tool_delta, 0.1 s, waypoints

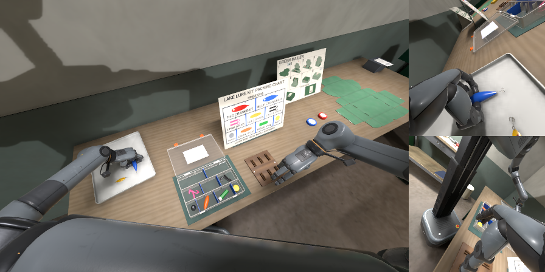R 332 574 220, -5 100 -5, -91 -7 -41, 96, tips 17 -13 122, 29 105 124, 6 107 125, -13 40 66. L -371 726 343, 0 100 0, -73 0 -68, 7, tips 17 -29 107, 25 -61 109, 6 -45 65, -13 -41 58. Base. Head 6 54. Camera 729, 0 81 58, 100 0 0

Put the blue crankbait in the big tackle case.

R499499501500499499500t500500500i501502499m500500500r500500500 L500500470500500500496t500497499i500503499m500500500r500500500 B500500500 E500498
